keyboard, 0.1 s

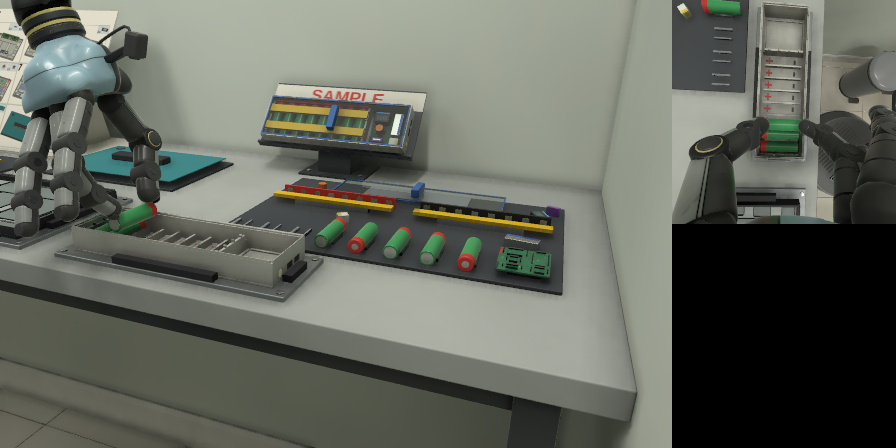R -236 196 633, 37 91 -17, -36 -3 -93, 39, tips 0 -32 176, 30 113 166, 0 30 178, -30 113 166. Base. Camera 269, 1 34 94, 100 -2 0

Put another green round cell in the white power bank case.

> d1 f5 q1 x15
